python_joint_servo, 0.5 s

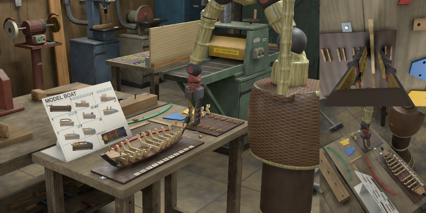R joints -3 32 44 87 -2 17 -86, 541 24 33, 0 -1 -100, 100 2 0, 27. Torso joints 415. Camera -837 1945 828, 62 -73 -29, -77 -64 0
arm.servo_j([-0.051, 0.565, 0.770, 1.513, -0.038, 0.294, -1.499])
arm.gripper.move(0.027)
torso.move(0.415)

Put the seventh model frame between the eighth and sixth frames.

arm.servo_j([-0.053, 0.570, 0.770, 1.508, -0.041, 0.292, -1.495])
arm.gripper.move(0.000)
